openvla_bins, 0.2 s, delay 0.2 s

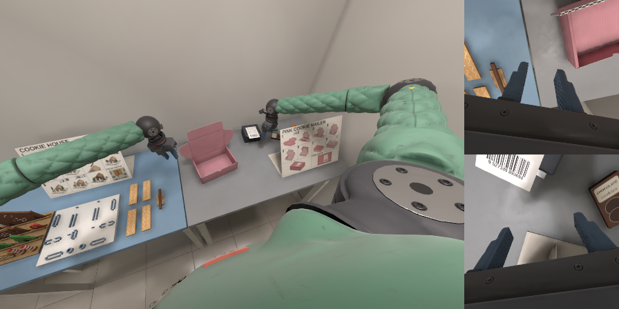R 232 -133 1026, -1 64 77, 65 -59 49, 87. L -306 11 781, 12 57 81, 99 -4 -12, 38. Base. Head -29 50. Camera 828, 0 -63 -77

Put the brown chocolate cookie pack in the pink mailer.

161 117 142 129 114 111 210 128 128 128 128 128 128 89 128 128 128 128 128
